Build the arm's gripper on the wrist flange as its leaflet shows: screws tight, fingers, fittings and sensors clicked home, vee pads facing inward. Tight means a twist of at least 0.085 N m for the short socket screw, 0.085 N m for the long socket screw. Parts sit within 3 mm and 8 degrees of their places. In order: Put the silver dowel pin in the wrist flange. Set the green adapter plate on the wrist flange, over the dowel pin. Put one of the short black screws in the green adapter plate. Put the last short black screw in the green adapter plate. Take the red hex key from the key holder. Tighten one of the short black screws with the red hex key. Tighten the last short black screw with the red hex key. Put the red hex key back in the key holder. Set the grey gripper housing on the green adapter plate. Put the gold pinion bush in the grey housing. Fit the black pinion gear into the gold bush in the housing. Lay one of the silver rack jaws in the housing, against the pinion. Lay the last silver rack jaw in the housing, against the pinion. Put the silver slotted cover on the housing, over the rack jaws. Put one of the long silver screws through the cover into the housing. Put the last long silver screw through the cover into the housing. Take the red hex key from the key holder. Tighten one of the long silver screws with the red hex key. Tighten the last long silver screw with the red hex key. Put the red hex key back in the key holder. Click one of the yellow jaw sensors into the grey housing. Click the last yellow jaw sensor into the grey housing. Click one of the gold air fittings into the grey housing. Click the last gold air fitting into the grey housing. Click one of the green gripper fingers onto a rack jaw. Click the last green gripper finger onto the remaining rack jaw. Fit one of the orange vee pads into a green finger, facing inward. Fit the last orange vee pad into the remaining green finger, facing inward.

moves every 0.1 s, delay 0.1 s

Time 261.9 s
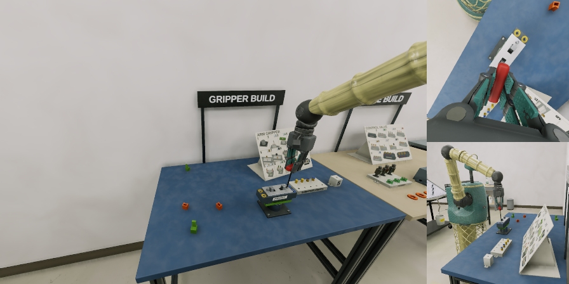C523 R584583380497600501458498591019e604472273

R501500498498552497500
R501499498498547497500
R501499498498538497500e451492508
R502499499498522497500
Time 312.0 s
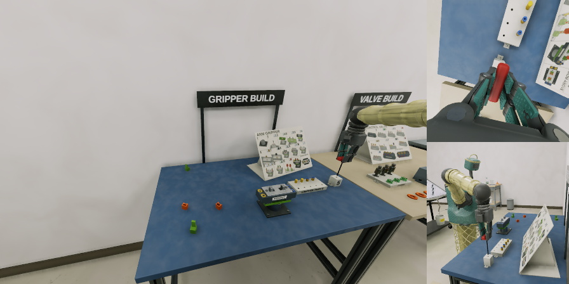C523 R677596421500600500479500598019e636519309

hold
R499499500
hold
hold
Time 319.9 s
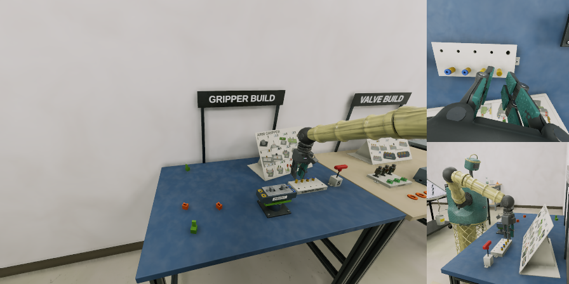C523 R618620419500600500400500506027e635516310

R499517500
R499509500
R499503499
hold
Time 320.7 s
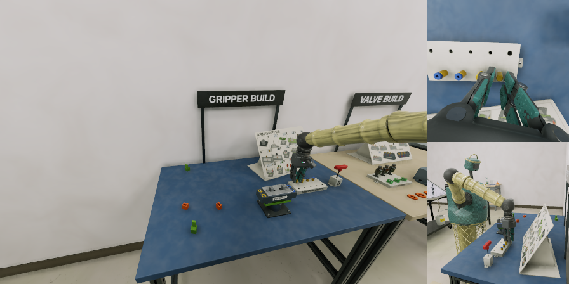C523 R618627419500600499400500506012e634518312

hold
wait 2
R500499499
hold
R501500499
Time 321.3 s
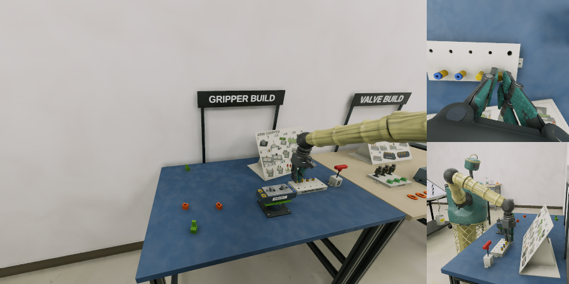C523 R618627419500600499400500506011e634518312

hold
hold
R500488499
R499476498500499499500e500491492
R491464494500497499500e500486487
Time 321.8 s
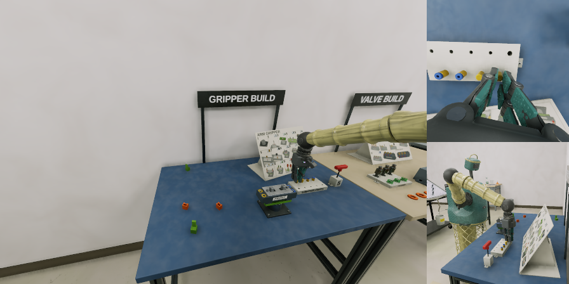C523 R618623418500600500400500506012e635516309

R481459489500494500500
R468461483500490500500
R457467477499486500500
R453472474499484500500e496482484
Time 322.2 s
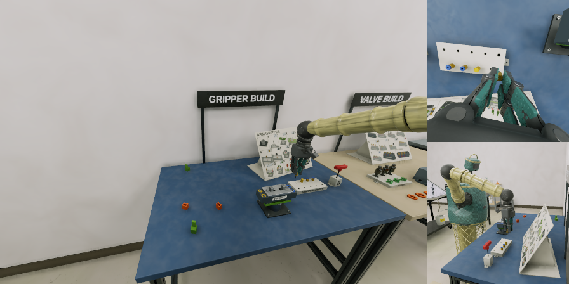C523 R608607413500600500400500494011e633507302

R452476473499484500500e498485485
R452479472499484501500e496486486
R451480472499484501500e494486488
R450481471499484501500e493487490
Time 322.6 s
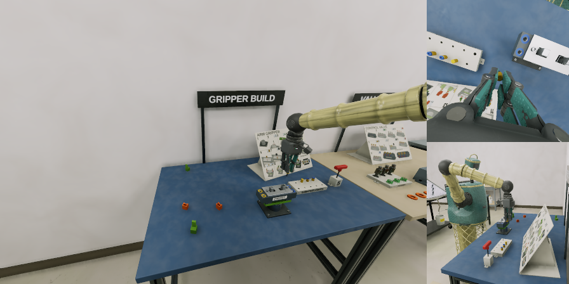C523 R587597400501600500405501470011e631500295

R448482471499483501500e492487492
R448486471500483501500e491489495
R450492472500483501500e491491498
R455504474499485501500e491495504
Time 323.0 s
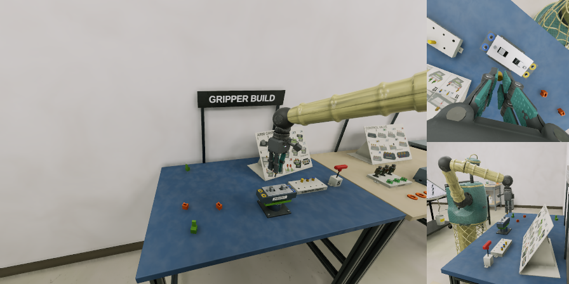C523 R565590388501600501416501446011e627494292

R461516479499487501500e491499509
R476522487499492501500e494503510
R490522494e498505509
R497517498500499501500e501505507
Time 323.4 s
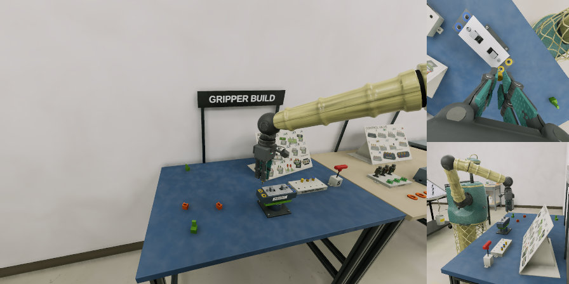C523 R551597380501600500425500434011e624494296

R499509500e501503504
R499503500
hold
hold
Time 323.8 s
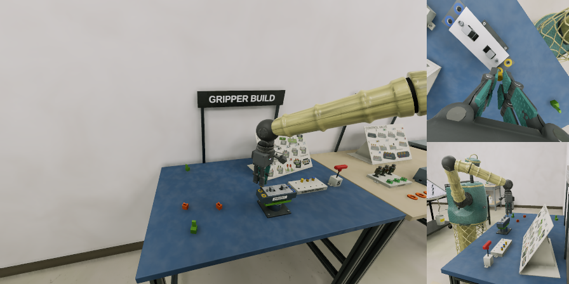C523 R551601380500600500425500433011e624495297

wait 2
R500500499
hold
R500500500
hold
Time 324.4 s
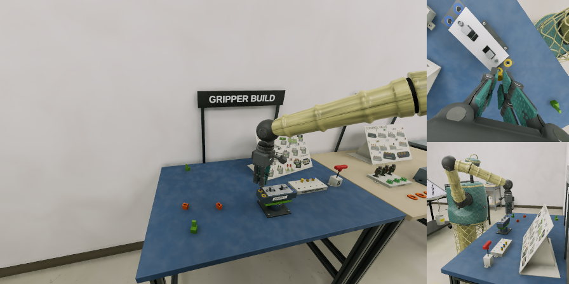C523 R551601380500600500425500433011e624495297

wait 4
R499501501
hold
R500500500
hold
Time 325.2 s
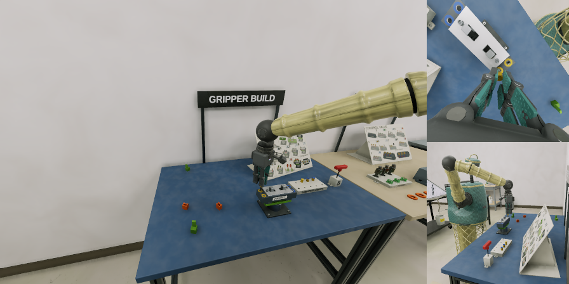C523 R551601380500600500425500433011e624495297

R499499500
R498501500
R498502500
R499503500
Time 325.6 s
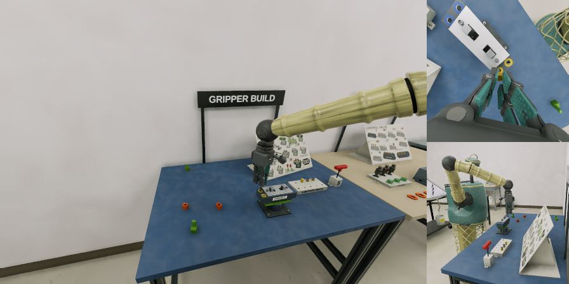C523 R551601380500600500425500433011e624495298

R500504500
R500505500
R500504500
R499504500
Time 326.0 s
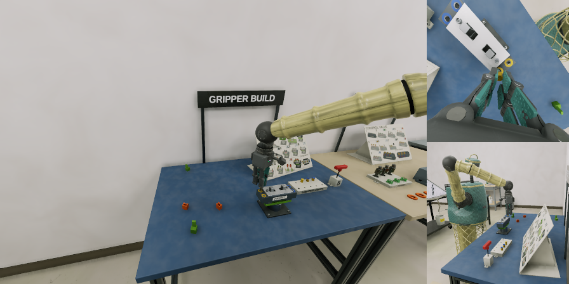C523 R551603380500600500425500433012e623496298

hold
hold
hold
R499507500
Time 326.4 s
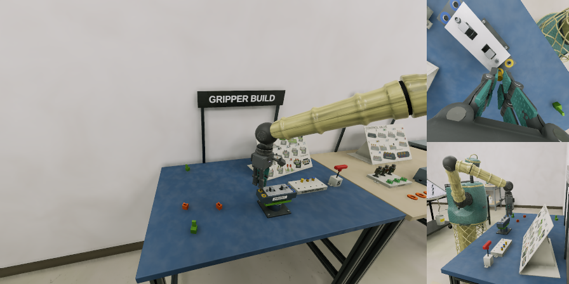C523 R551604380500600500425500433011e623496299

R499513500500500500500
R499515500
R499511500
R499510500
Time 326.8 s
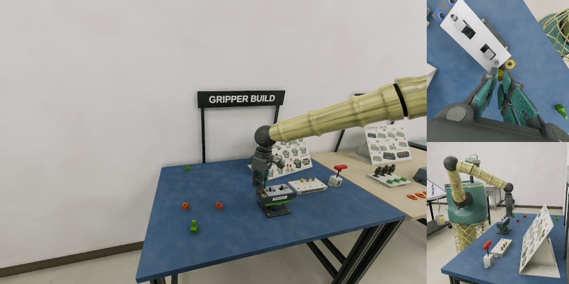C523 R551607380501600500425501433011e622496301

hold
hold
R500502500e504504501
R500499500e504503499
R499498500e502501499
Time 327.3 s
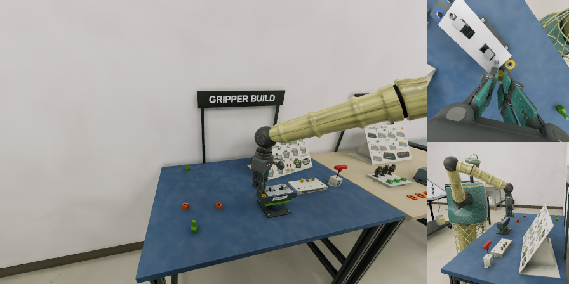C523 R551607380500600500425500433011e623497300

R500498500
hold
hold
R500498500500500500510
